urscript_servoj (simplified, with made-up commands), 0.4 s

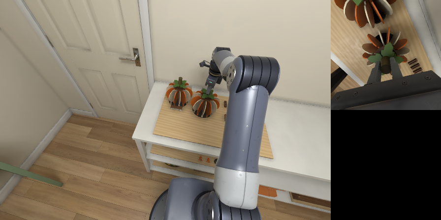R joints -5 54 53 0 73 112, 652 54 1012, 1 0 -100, 96 -28 1, 24. Torso joints 570. Base. Camera 15 171 1588, 60 14 -79, 22 -97 0
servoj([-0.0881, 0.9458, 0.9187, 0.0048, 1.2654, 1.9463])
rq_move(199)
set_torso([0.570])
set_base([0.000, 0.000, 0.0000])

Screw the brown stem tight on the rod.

servoj([-0.0878, 0.9433, 0.9230, 0.0030, 1.2630, 2.1943])
rq_move(219)
set_base([0.000, 0.000, 0.0005])
